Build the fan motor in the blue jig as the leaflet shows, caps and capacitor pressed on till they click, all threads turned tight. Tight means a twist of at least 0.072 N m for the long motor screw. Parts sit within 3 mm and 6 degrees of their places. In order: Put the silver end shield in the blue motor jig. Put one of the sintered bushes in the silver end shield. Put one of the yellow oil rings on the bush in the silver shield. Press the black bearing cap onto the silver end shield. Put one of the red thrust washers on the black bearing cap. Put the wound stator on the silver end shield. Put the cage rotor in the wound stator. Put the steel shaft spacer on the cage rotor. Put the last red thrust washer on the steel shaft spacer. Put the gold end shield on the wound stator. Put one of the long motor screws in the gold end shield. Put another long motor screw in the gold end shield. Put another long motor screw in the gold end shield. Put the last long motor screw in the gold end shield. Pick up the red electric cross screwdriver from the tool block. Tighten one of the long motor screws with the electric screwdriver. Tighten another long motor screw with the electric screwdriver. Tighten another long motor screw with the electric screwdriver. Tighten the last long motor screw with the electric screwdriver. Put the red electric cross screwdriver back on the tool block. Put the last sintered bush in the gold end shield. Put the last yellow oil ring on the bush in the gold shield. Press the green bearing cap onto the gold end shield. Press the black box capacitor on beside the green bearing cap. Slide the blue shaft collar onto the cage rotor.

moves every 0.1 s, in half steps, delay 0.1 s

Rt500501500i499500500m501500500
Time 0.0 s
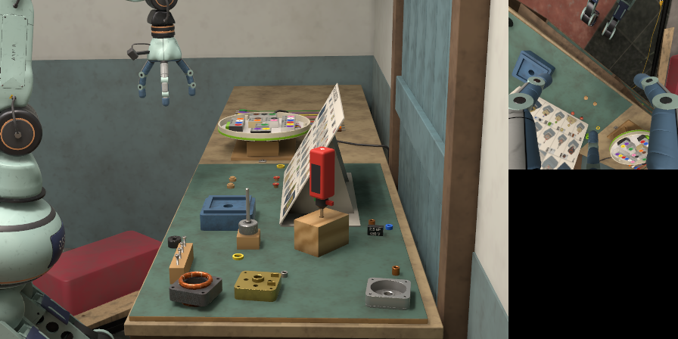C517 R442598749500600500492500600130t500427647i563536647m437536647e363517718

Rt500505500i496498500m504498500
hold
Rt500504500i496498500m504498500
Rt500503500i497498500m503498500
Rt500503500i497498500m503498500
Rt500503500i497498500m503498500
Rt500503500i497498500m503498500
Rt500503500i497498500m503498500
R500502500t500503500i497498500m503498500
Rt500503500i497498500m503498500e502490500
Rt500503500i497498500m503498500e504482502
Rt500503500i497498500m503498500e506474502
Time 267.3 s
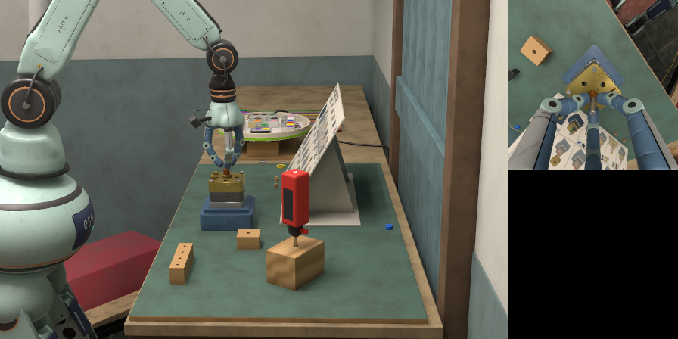C517 R481630699500600500476500597011t500487646i511507647m488507646e420505692

Rt500505498i493496496m507496497
Rt500500501i501501501m499500501
R500506500i502501501m500500501
R500512500
R500516500
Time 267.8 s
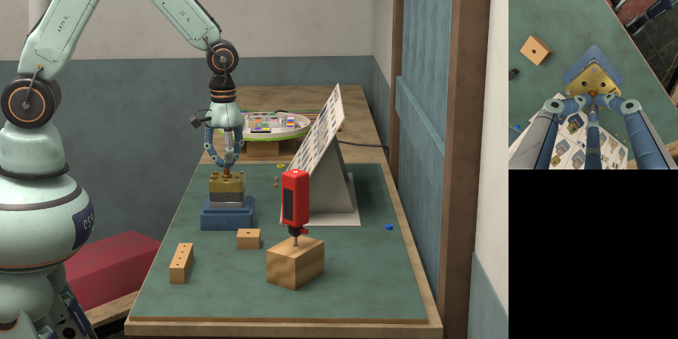C517 R481631699500600500476500597008t500488647i510506646m489506647e421506692

R502516500
R500518500
R500520500
R498522500i499499500m502499499
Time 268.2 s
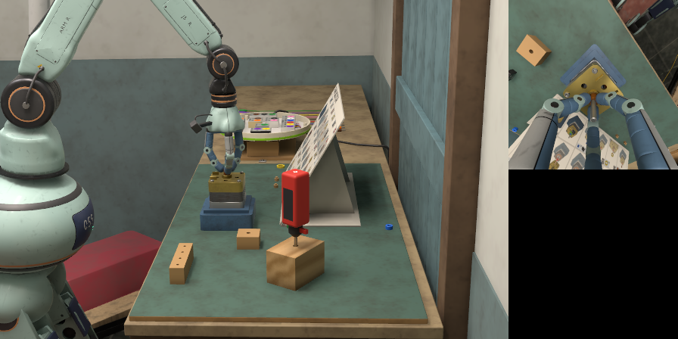C517 R481634699500600500476500597012t500486647i512507647m487507648e423507693

R500520500t500502499i498499500
R500522498m503499499
hold
Rt500503499
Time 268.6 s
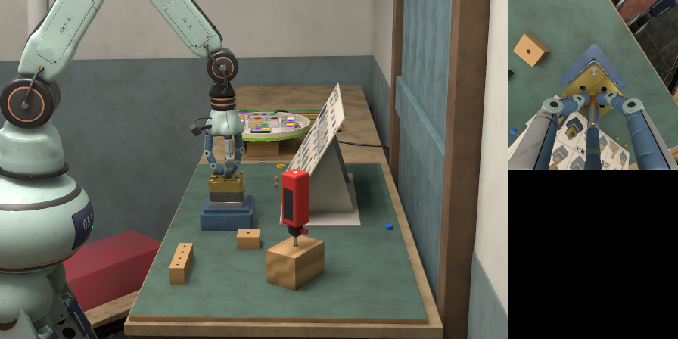C517 R481634699500600500476500597012t500486647i512507646m487507647e423507693

Rt500504498i497499499m504498498
Rt500508496i492496496m509495495
R500518500m509495496
R500510500t500502499i497498499m503498499
R500500498t500496501i501501501m498501501
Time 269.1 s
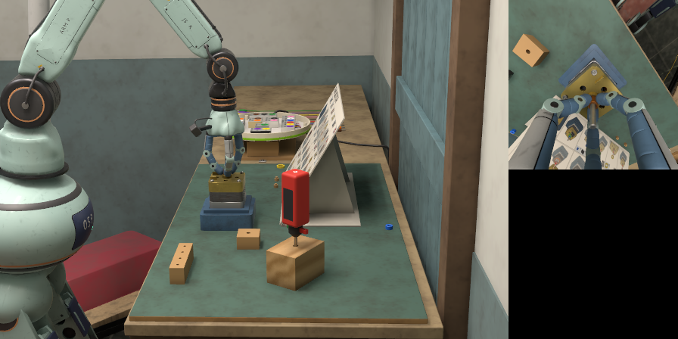C517 R481635699500600500476500597010t500488646i512506645m488506646e423507693

R500486498t500494501i503502501m496502501
R500472498t500493502i505503501m495503501
R500472500t500495501i503502501
R500480500t500497500i502501500m498501500
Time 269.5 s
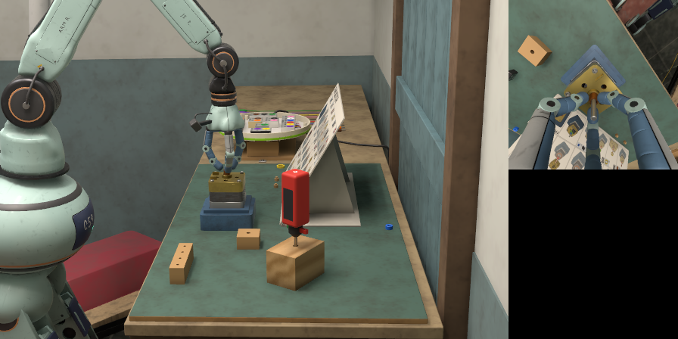C517 R481630699500600500476500597021t500482647i515509646m483509647e420506692

hold
R500498500t500500499
hold
Ri501501500
Rm501500500
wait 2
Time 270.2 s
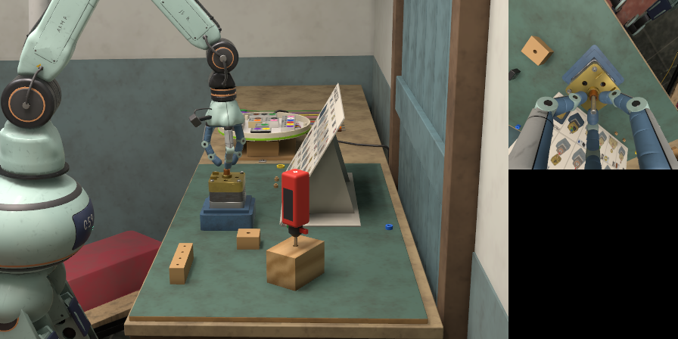C517 R481629699500600500476500597022t500481646i517510646m484509647e420505692

Rt500504500i496498500m504498500
Rm504498500
Rt500504500m505498500
Rt500504500i496498500m504498500
Rt500501500i499499500m501499499
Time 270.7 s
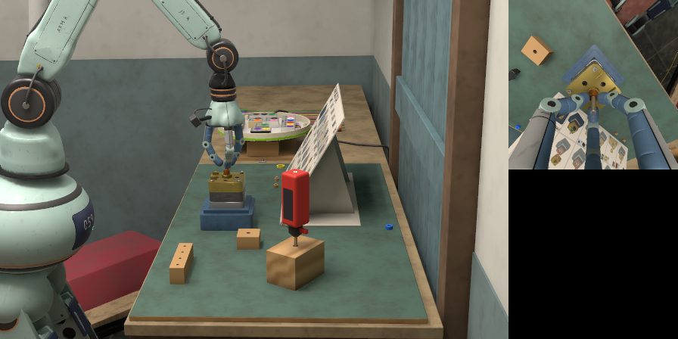C517 R481629699500600500476500597013t500486646i513508646m488507647e420505692

Rt500509496i488493494m512493493
Rt500502500i498499500m501499500
Rt500509496i488493493m513493493
Rt500515491i479488485m523487484
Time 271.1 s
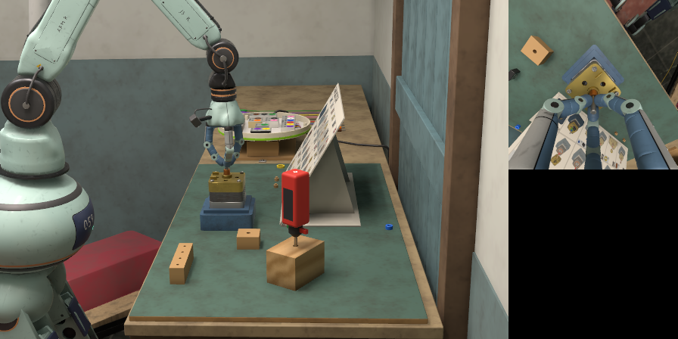C517 R481629699500600500476500597003t500491645i508505645m491505646e420505692

Rt500516490i479488484m523487483
R500504500t500514492i481489486m521488484
R498510500t500513492m520489485
R498518500t500512493i483491488m519489486
R500524500m519490487
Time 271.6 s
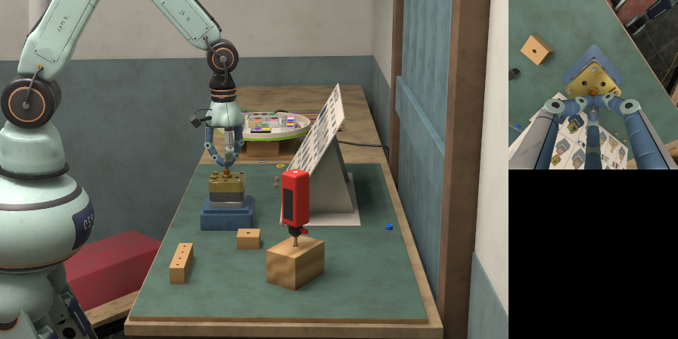C517 R481630699500600500476500597001t500492644i507504644m492504645e420505692

R500530498500500500500t500513492i482490487m520489485
R500528498t500515491i480489486m522488484
R498532498t500517490i478488484m523487483
R500538498t500520487i475486480m526485479
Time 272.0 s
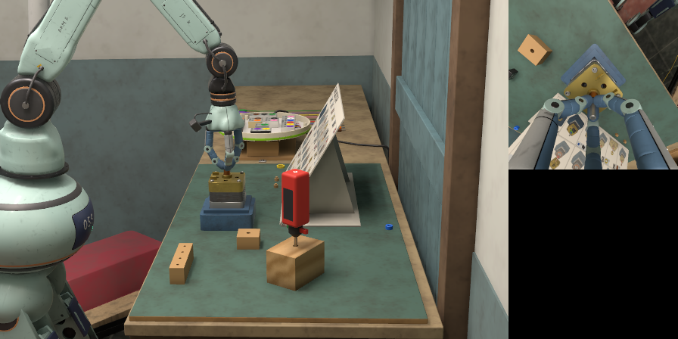C517 R481632699501600500476500597001t500491644i507503643m493504643e422506693

R500536500t500523484i472485477m528484476
Rt500524483i472485476m529484475
Rt500527480i469484473m531483472
Rt500529479i468483471m533482470
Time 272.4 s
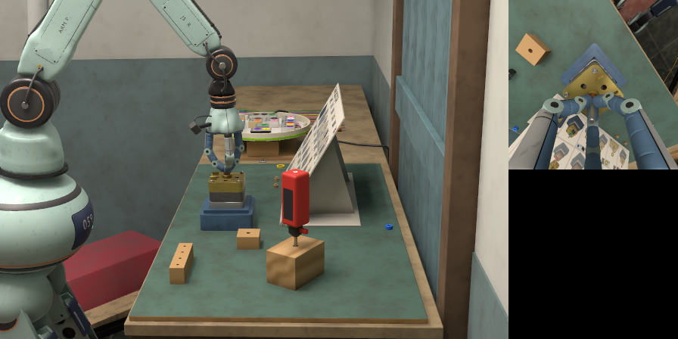C517 R482633699501600500476500597000t500491644i507503642m494503642e423507693

R498530498t500529478i467483470m533482469
R498524498t500516491i481490487m519489487
R498512498t500499500i499500500m501500500
R498488498t500498500i502501500m499501500
R498456498t500496500i503502500m497502500
R500434498
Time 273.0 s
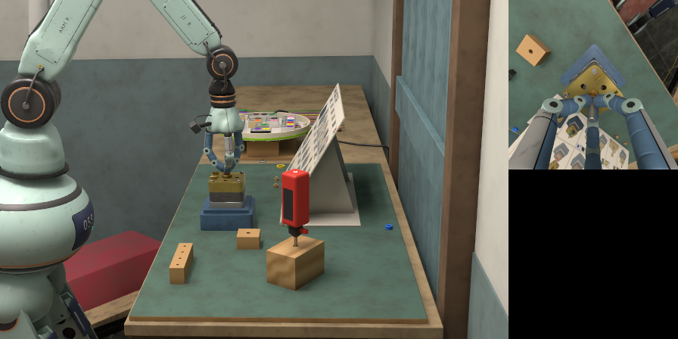C517 R481631699500600500476500597005t500488645i509504643m491505643e419505692

R498434500i501500500
R500452500
R500468500t500497501i503502502m497502502
R500484500t500496501i504504503m495503503
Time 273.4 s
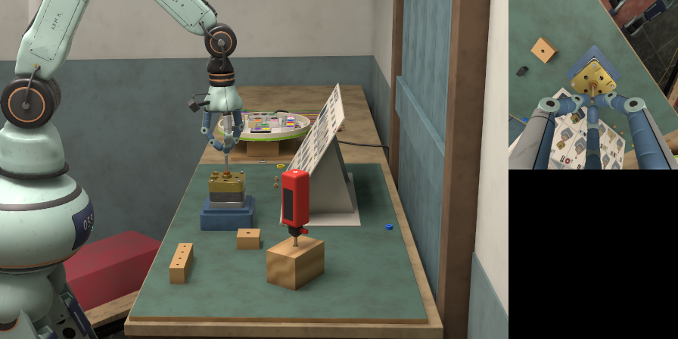C517 R481619699500600500476500597009t500486645i511504642m490505642e413502692

R500494500t500496501i505504503m494504503
Rt500497501i504503502m495503502
Rt500498501i503502502m497502502
hold
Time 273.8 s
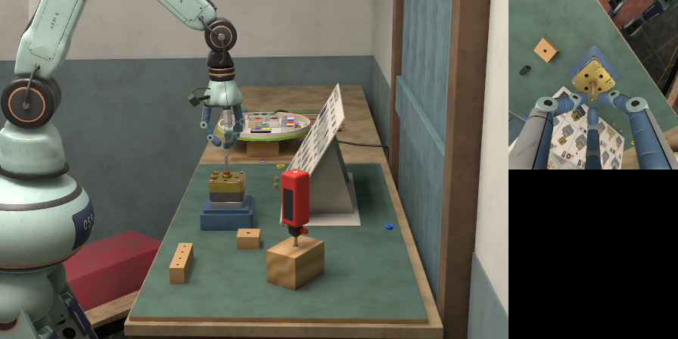C517 R481617699500600500476500597021t500481646i516509646m484509646e412501692

Ri501501501m499501501
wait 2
Rt500496501i503502501m497502501
Rt500482505i516509505m484509505
Rt500460505i535520505m465520505
Rt500449501i546527500m454527500
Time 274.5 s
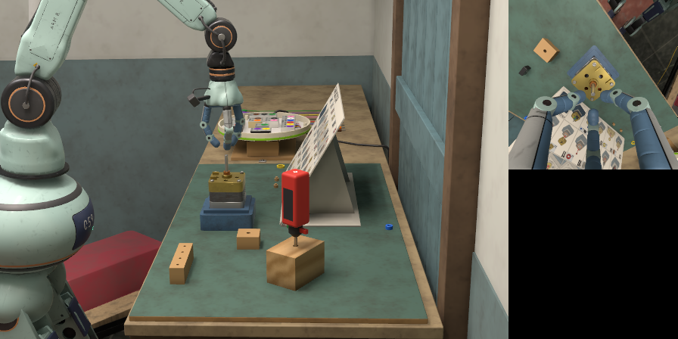C517 R481617699500600500476500597042t500470650i525514650m475514650e412501692

Rt500456495i540524495m460523495
Rt500474494
hold
Rt500496499
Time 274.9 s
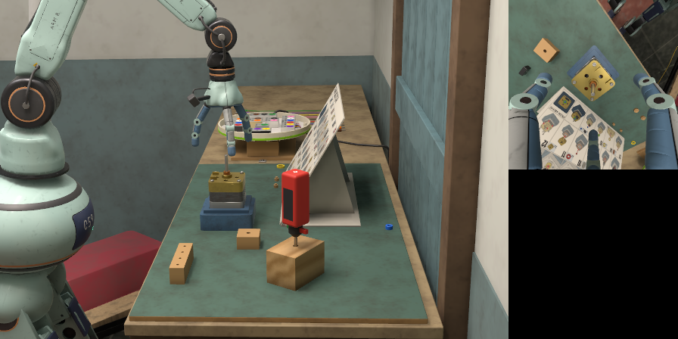C517 R481617699500600500476500597142t500420647i568540647m432540647e412501692

hold
Rt500502500i498499500m502499500
Rt500515500i490494500m511494500
Rt500513500i490494500
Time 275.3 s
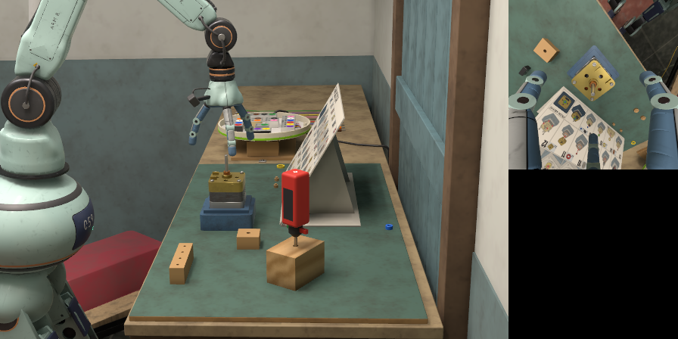C517 R481617699500600500476500597142t500420647i569540647m431540647e412501692

Rt500510500i491494500m510494500
Rt500506500i491494500m509494500
Ri490494500m510494500
Rt500505500i490494500m510494500
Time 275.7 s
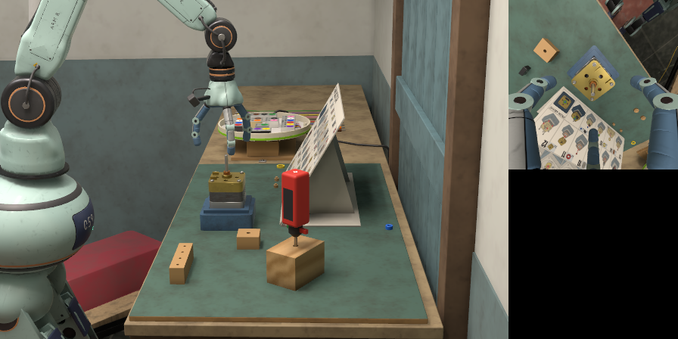C517 R481617699500600500476500597114t500434647i556532647m444532647e412501692

Rt500506500i490495500m510495500
Rt500507500i490494500m510494500
Rt500508500i490494500m510494500 B500503500
Rt500508500i490494497m510494496 B500507500
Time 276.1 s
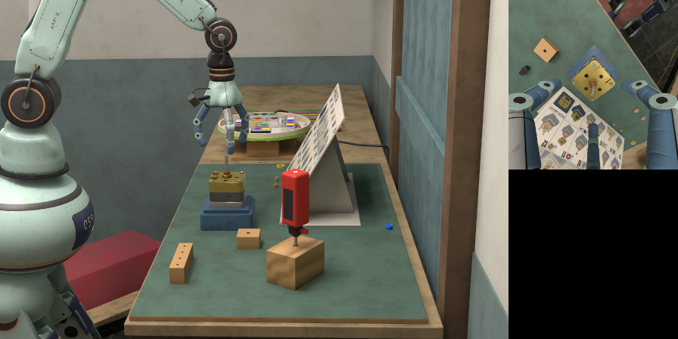C517 R481617699500600500476500597091t500441647i544526647m456525647e412501692

Rt500509499i490494492m510494491 B500513500
Rt500509500i490494489m511494487 B500518500
Rt500509499i490494489m510494490 B500523500
Rt500512493i490494493m510494494 B500526500
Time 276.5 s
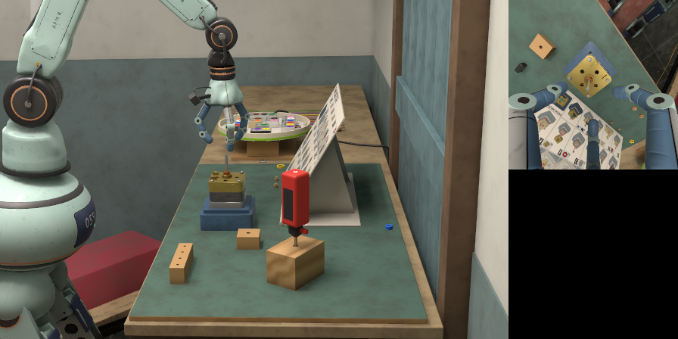C517 R482617705500600500476500597063t500452647i531518638m470517637e413501699

Rt500512489i492496496m503498497 B500530500
Rt500512488i498499499m504498499 B500532500
Rt500511491i497499499 B500534500
Rt500508496 B500536500
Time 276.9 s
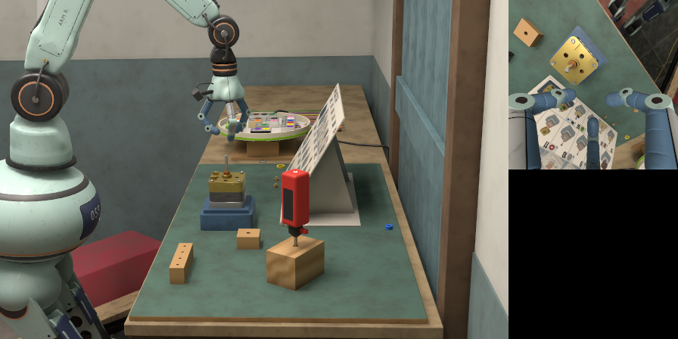C517 R482617718500600500476500597042t500467635i524514633m476514633e414501713

Rt500504500i498499499 B500537500
Rt500500502i491495496m509495496 B500536500
R500500500t500495502i500499500m501499500 B500536500
Rt500504498i499499500m502499499 B500534500
